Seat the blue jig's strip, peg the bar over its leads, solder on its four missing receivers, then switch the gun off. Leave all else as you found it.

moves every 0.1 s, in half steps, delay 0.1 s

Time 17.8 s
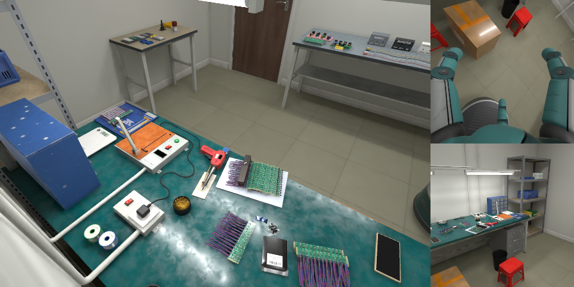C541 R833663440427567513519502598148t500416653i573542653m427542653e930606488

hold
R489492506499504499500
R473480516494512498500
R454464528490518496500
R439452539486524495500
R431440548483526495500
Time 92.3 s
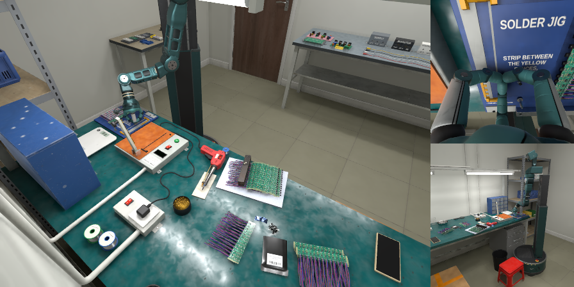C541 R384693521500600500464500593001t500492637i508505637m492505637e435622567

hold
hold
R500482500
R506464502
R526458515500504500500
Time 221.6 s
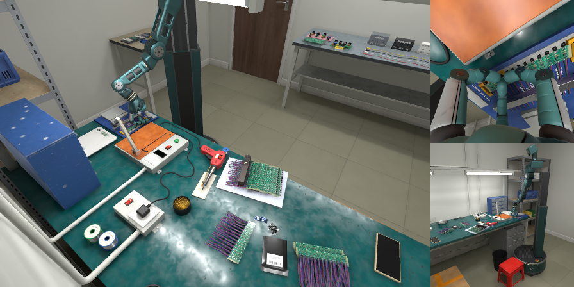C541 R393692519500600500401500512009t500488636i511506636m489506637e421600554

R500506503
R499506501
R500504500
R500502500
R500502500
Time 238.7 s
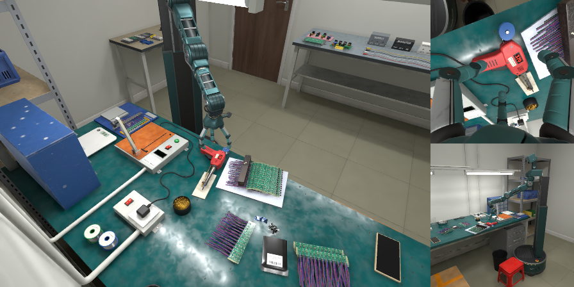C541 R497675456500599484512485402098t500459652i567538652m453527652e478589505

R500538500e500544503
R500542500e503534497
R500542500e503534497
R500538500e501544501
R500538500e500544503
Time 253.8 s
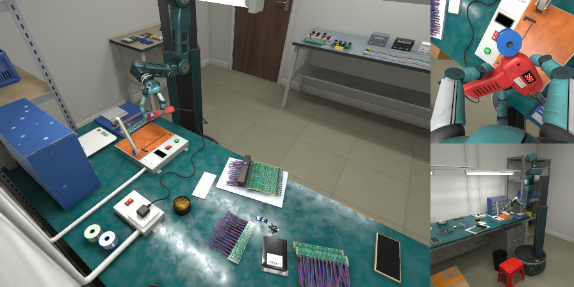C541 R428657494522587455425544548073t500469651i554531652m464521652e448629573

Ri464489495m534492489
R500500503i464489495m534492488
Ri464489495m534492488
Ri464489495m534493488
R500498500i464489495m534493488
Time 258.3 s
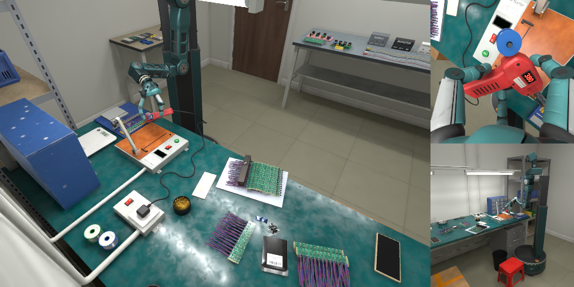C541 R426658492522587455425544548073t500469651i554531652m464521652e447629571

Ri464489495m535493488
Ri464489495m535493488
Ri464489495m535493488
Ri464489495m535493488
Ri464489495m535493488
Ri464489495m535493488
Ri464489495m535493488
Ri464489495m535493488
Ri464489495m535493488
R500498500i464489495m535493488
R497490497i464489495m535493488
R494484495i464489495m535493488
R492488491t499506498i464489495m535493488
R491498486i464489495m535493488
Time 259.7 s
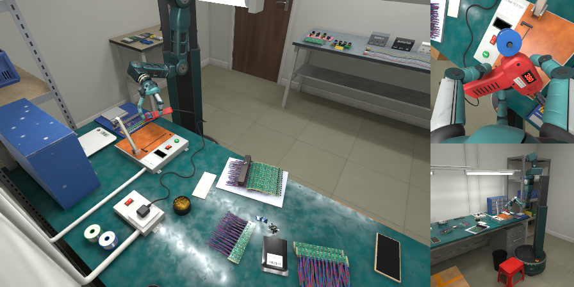C541 R425656491522587455425544549073t500469651i554531652m464521652e446629570

Ri464489495m535493488
R497500497i464489495m535493488
Ri464489495m535493488
Ri464489495m535493488
Ri464489495m535493488
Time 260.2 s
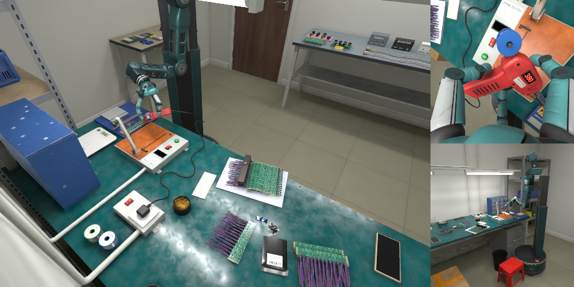C541 R424657489522587455425544548073t500469651i554531652m464521652e444628568

Ri464489495m535493488
Ri464489495m535493488
R501502501i464489495m535493488
R500504503i464489495m535493488
R500504503i464489495m535493488
R500502500i464489495m535493488
R500502500i464489495m535493488
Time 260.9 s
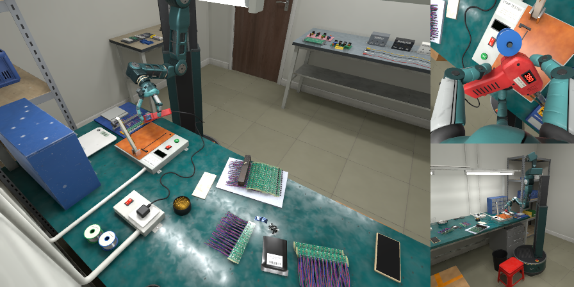C541 R424657489522587455425544548073t500469651i554531652m464521652e444628569

R500502500i464489495m535493488
Ri464489495m535493488
Ri464489495m535493488
Ri464489495m535493488
Ri464489495m535493488
Ri464489495m535493488
Ri464489495m535493488
Ri464489495m535493488
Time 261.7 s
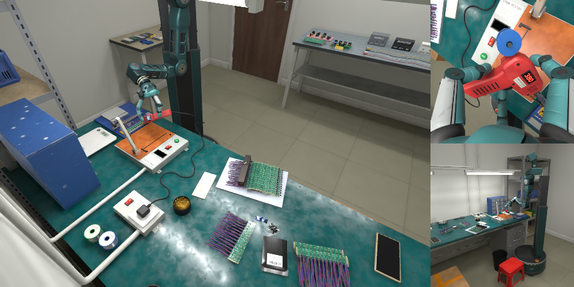C541 R424658489522587455425544549073t500469651i554531652m464521652e444628569

Ri464489495m535493488
Ri464489495m535493488
Ri464489495m535493488
Ri464489495m535493488
Ri464489495m535493488
Ri464489495m535493488
Ri464489495m535493488
Ri464489495m535493488
Ri464489495m535493488
Ri464489495m535493488
R500496500i464489495m535493488
R499490499i464489495m535493488
R496484496i464489495m535493488
R492488491i464489495m535493488
R489498488i464489495m535493488
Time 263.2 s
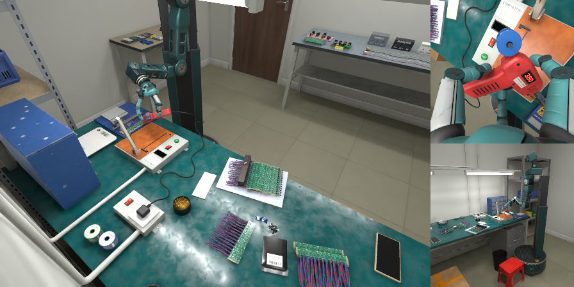C541 R424656489522587455425544549073t500469651i554531652m464521652e444628568

R492502491i464489495m535493488
Ri464489495m535493488
Ri464489495m535493488
Ri464489495m535493488
Ri464489495m535493488
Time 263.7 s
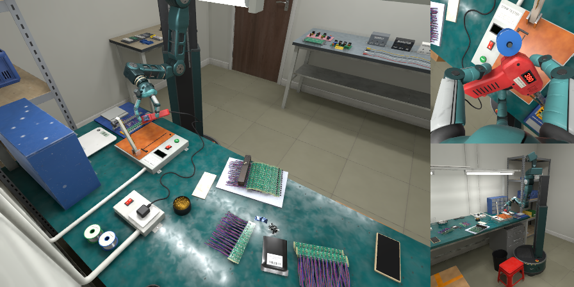C541 R422657487522587455425544548073t500469651i554531652m464521652e442628566

Ri464489495m535493488
Ri464489495m535493488
R501500501i464489495m535493488
R501502501i464489495m535493488
R500504500i464489495m535493488
R500504500i464489495m535493488
R500502500i464489495m535493488
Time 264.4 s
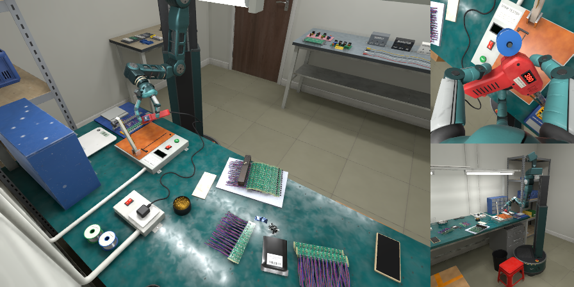C541 R422657487522587455425544548073t500469651i554531652m464521652e442628566

R500502500i464489495m535493488
Ri464489495m535493488
Rt499507498i464489495m535493488
Rt499507498i464489495m535493488
Ri464489495m535493488
Ri464489495m535493488
Ri464489495m535493488
Ri464489495m535493488
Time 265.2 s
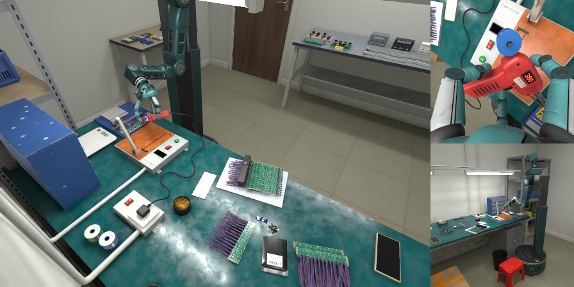C541 R422658487522587455425544549073t500469651i554531652m464521652e442628566

Ri464489495m535493488
Ri464489495m535493488
Ri464489495m535493488
Rt499506498i464489495m535493488
Rt499507498i464489495m535493488
Rt499507498i464489495m535493488
Rt499507498i464489495m535493488
Rt499507498i464489495m535493488
Rt499507498i464489495m535493488
Rt499507498i464489495m535493488
Rt499507498i464489495m535493488
R499494501t499507498i464489495m535493488
R494484500t499507498i464489495m535493488
R486476495t499506498i464489495m534494488
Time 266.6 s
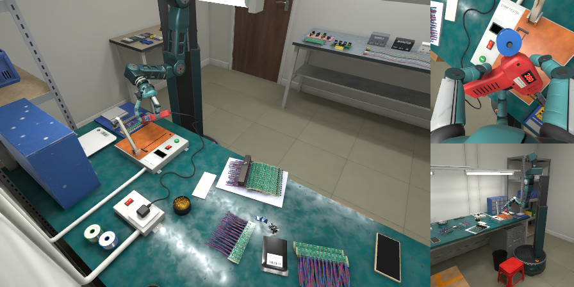C541 R422657487522587455425544548073t500469651i554531652m464521652e442628566

R474476487t499506498i464489495m534494488
R468482485t499507498i464489495m535493488
R471488488t499507498i464489495m535493488
R483494493t499507498i464489495m535493488
Rt499507498i464489495m534494488
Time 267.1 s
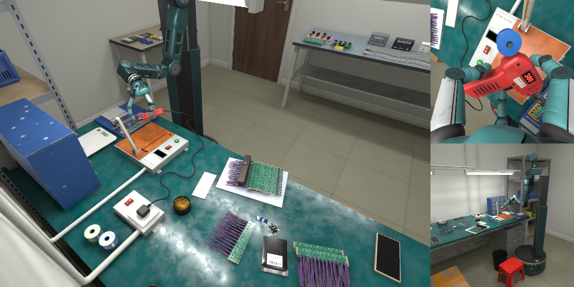C541 R415653483522587455425544548073t500469651i554531652m464521652e437626562

Rt499507498i464489495m534494488
Rt499507498i464489495m535493488
Rt499506498i464489495m535493488
Rt499507498i464489495m535493488
Ri464489495m535493488
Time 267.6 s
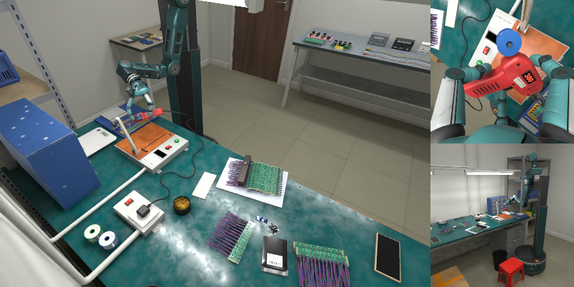C541 R415653483522587455425544548073t500469651i554531652m464521652e436626561

R499496501t499507498i464489496m534494489
R499480501t499507498i464489496m534494489
R503460500t499507498i464489495m535493488
R521458489504494501500t499507498i464489495m535493488
R545470476510484504500i464489495m535493488
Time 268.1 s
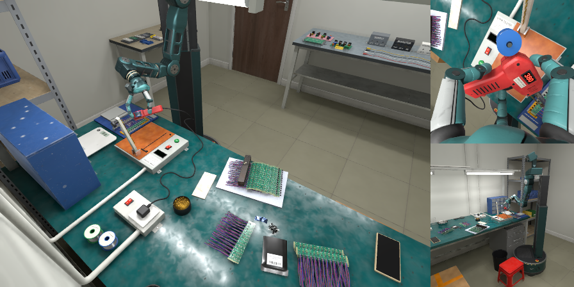C541 R416648483522587456424544548073t500469651i554531652m464521652e436626561

R567490466516474506500t499507498i464489496m534494489
R580506461519470509500t499507498i464489496m534494489
R587516462518466510500i464489495m535493488
R588518463515464513500t499507498i464490495m535493488
R590522467514462515500i464490495m535493488
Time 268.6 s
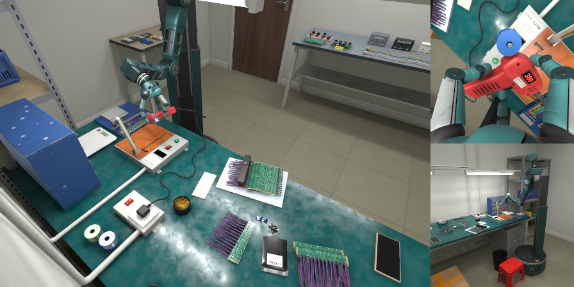C541 R436648474524594476410531532073t500469652i554531652m464521652e436623549

R592526469512462516500i464490495m535493488
R593530470511458518500i464490495m535493488
R593534473510454519500i464490495m535493488
R592538474507448522500t499507497i464490495m535493488
R592540477503442524500t499507497i464490495m535493488
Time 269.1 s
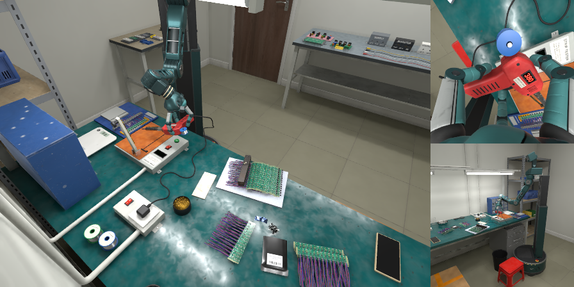C541 R461657467512599494401512495073t500469652i554531652m464521652e445618535

R585538479500440521500i464490495m535493488
R576536484497440519500t499507498i464490495m535493488
R569530486495436517500t499507498i464490495m535493488
R561522485495434514500t499507498i464490495m535493488
R556514485495432512500t499507498i464490495m535493488
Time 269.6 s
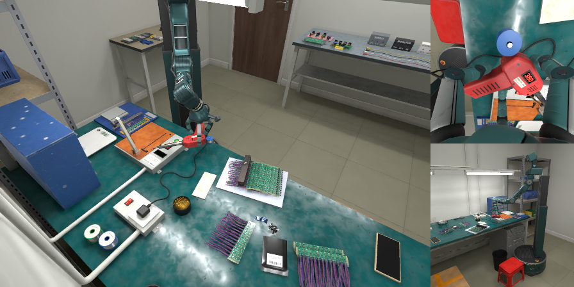C541 R480667463497600496416495446073t500469651i554531652m464521652e459609521

R550508486495430509500t499507498i464490495m535493488
R546496484495426506500t499507498i464490495m535493488
R543486485495422503500t499507498i464490495m535493488
R537476485496426502500t499507498i464490495m535493488
R529472485499434501500t499507498i464490495m535493488
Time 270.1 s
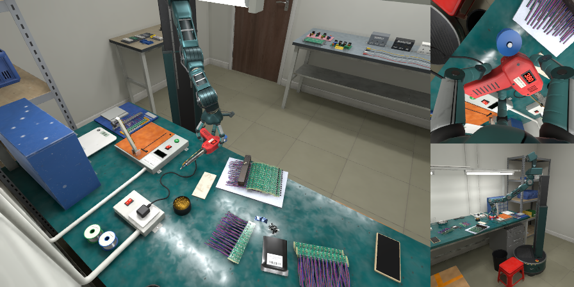C541 R495668458495599487477486404073t500469651i554531652m464521652e473595511

R518478492500458500500t499507498i464490495m535493488
Rt499507498i464490495m535493488
R500498500500498500500t499507498i464490495m535493488
Rt499507498i464490495m535493488
Rt499507498i464490495m535493488
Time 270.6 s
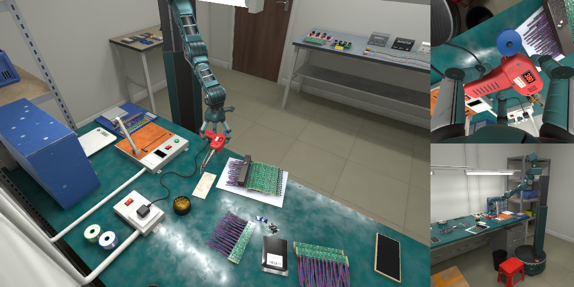C541 R498665456499599486502486401073t500469651i554531652m464521652e478587507

Rt499507498i464490495m535493488
Rt499507498i464490495m535493488
Rt499507498i464490495m535493488
Rt499507498i465490495m535493488
Rt499507498i465490495m535493488
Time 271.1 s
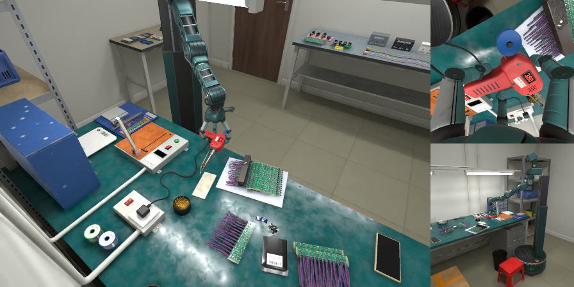C541 R498665456499599486502486401073t500469651i554531652m464521652e478587507

Rt499507498i465490495m535493488
R500508500t499507498i465490495m535493488e501510499
R500524500t499507498i465490495m535493488e501524499
R500538500t499507498i465490495m535493488e503532497
R501548499t499507498i465490495m535493488e504522490
R501548499t499507498i465490495m535493488e504524490
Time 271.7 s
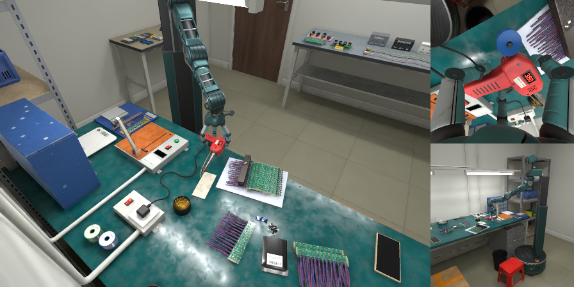C541 R498672457499599486502486401073t500469651i554531652m464521652e478590507

R501538499t499507498i465490495m535493488e501538499
R500536500t499507498i465490495m535493488e500546503
R500538500t499507498i465490495m535493488e500540500
R500540500t499507498i465490495m535493488e501538499
R499536499t499507498i465490495m535493488e499542501
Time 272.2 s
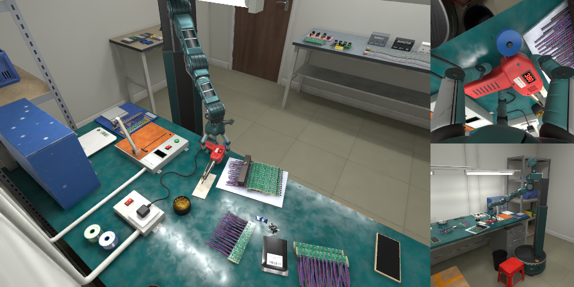C541 R498683457499599486502486401073t500469651i554531652m464521652e478600506

R500534500t499507498i465490495m535493488e499542501
R500532500t499507498i465490495m535493488e500544503
R500522500t499507498i465490495m535493488e498554509
Rt499507498i465490496m535493488e498536506
Rt499507498i464490495m535493488
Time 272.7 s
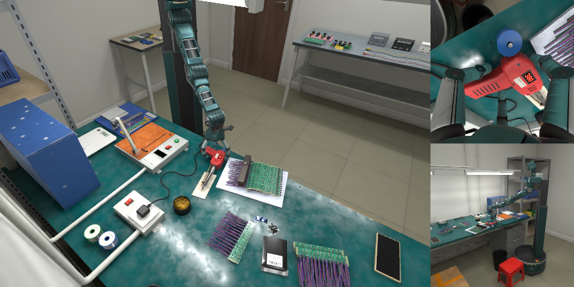C541 R498691456498599486502486401073t500469651i554531652m464521652e478612506

Rt499506498i464490495m535493488
Rt499507498i464490495m535493488
Rt499507498i465490495m535493488
Rt499506498i467488496m533491489
R500502500t500503499i484495500m516495497
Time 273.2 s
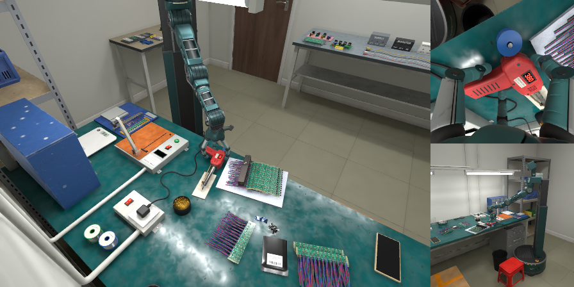C541 R498691457498599486502486401073t500469651i554531652m464521652e478613507

Rt500499500i500500501m500500501
Ri501500500m499500500
Rt500498500i501501500m501500499
R500502500t500499500i501501500m502499499
Rt500498500i503501500m502499499
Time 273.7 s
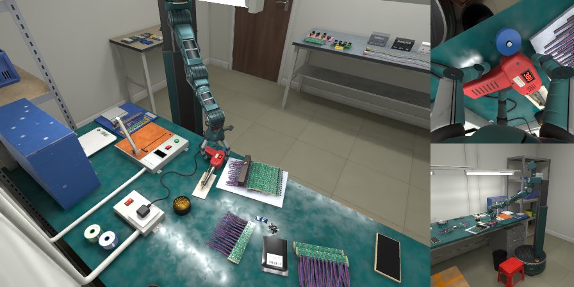C541 R498691456498599486502486401081t500466651i556532653m458524653e478613507

Rt500485501i507504500m496502500
Rt500471500i511507500m490506500
Rt500471500i514508500m483510500
Rt500478500m484509500
Rt500484500m486508499
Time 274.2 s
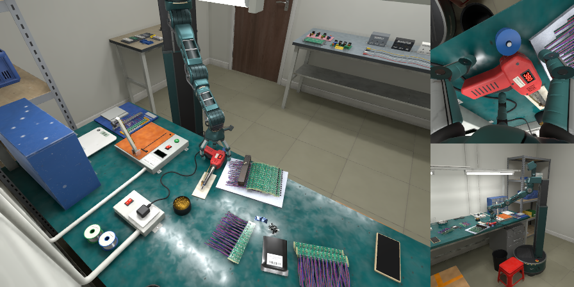C541 R498691456499599486502486401122t500436652i570541653m445532653e478613507

Rt500484500m487508500
Rt500483499m488507500
Rt500487498m493504500
Rt500493498
Rt500498499
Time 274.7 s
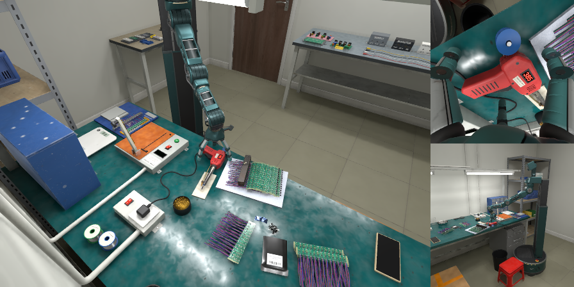C541 R498691456499599486502486401148t500414652i573542653m427542652e478612506

Rt500501500
Rt500501501
Rt500502501
Rt500502501
Rt500502501
Rt500503501
hold
Rt500503501
hold
R500496497
R500482497e500488503
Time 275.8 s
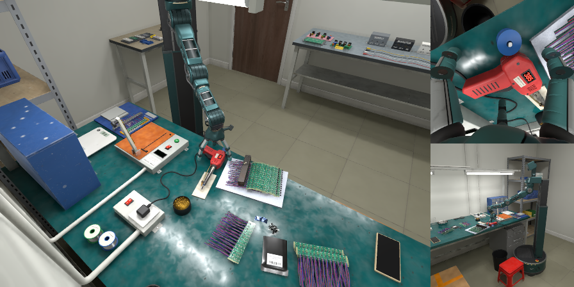C541 R498691457499599487502487401148t500415652i573542653m427542652e478612506

R501466499e501464501
R500452500t500499500e500458503
R499448501e499462504
R500452500e499458501
R500464500e501450496
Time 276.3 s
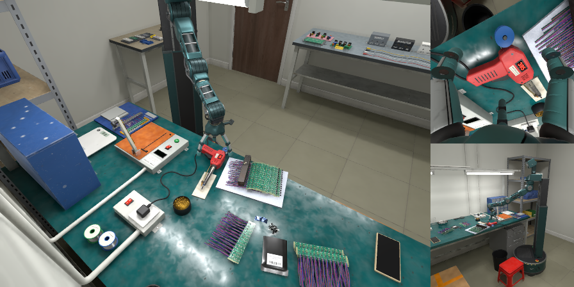C541 R498681456499599486502486401148t500416653i573542653m427542652e478605507

R500480500e502466494
hold
hold
hold
hold
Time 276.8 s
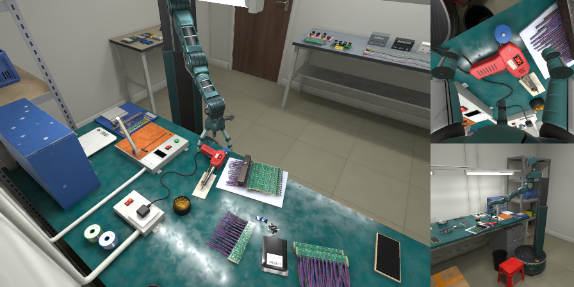C541 R498676456499599486502486401148t500416653i573542653m427542652e478598507

hold
R502498494499502499500
R506496484495504493500
R511492470489508485500
R518486452483512480500
R522476436478516473500
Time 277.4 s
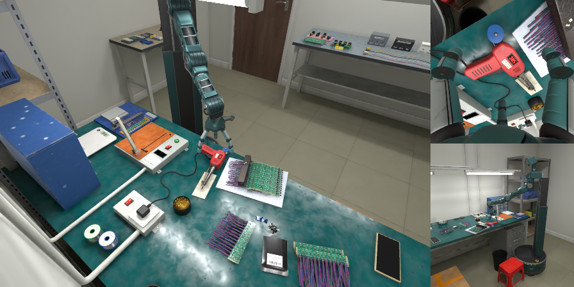C541 R500675453504598482498482402148t500416653i573542653m427542652e477598506

R522462418472520468500
R518448401468526461500
R511430385462532456500
R499408371457538452500
R480382362453542448500
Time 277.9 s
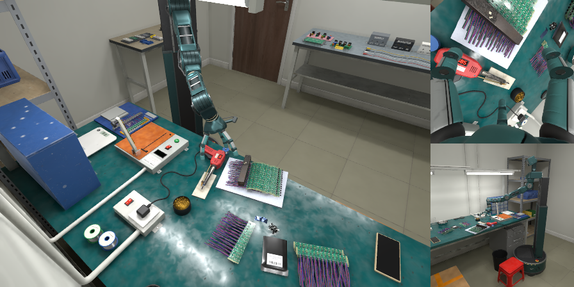C541 R506663428527585454468462413148t500416653i573542653m427542652e470595503

R457356358448548444500
R426334360448554441500
R393316368447558440500
R367306388446560437500
R363314416450558432500
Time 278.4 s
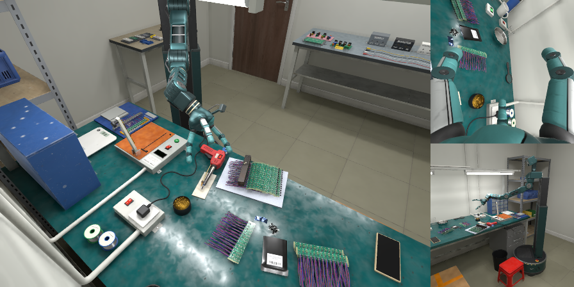C541 R491621390526537411415464460148t500416653i573542653m427542652e457593500

R375330443457554430500
R380354464464552429500
R378384481471552427500
R372412494477550424500
R370442505485548423500
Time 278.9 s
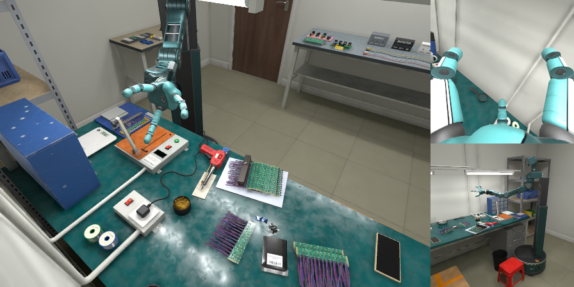C541 R455578374486499401404523513148t500416653i573542653m427542652e449591499

R372470515492544424500
R386496520498540426500
R404518522504536429500
R424534523509530433500
R442546523513526437500
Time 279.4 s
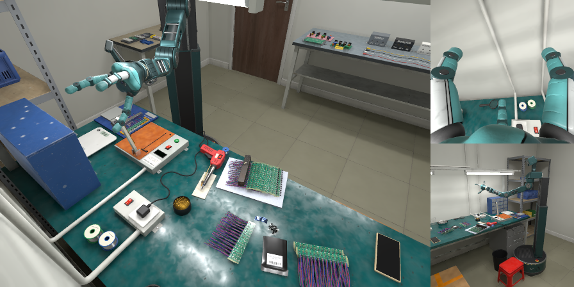C541 R424571376454515412446574540148t500416653i573542653m427542652e446590498

R460550524516520442500
R479550524517514448500
R491550522517512454500
R500546518514508459500
R507536517514504467500
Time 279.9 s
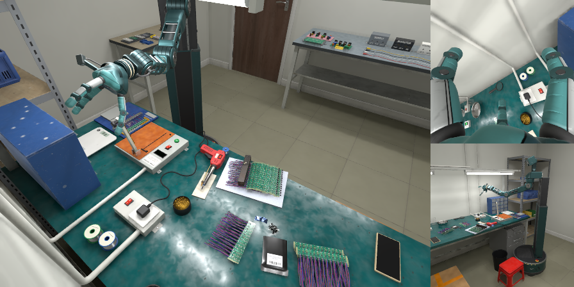C541 R412587383458555427504581558148t500416653i573542653m427542652e444589498

R509530514514502472500
R510522509510502480500
R507514507506502487500
R504506504504500493500
R501502501
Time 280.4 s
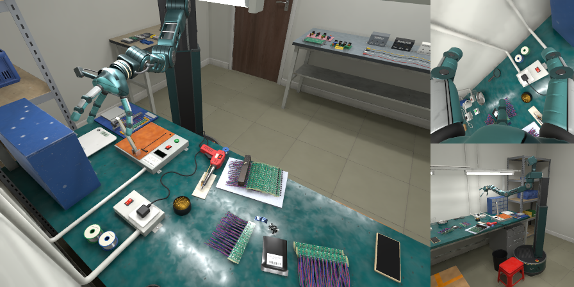C541 R415595387471570435524571566148t500416653i573542653m427542652e443588498

hold
hold
hold
R500504500e500506500
R500514500e500516500
R500524500e500524500
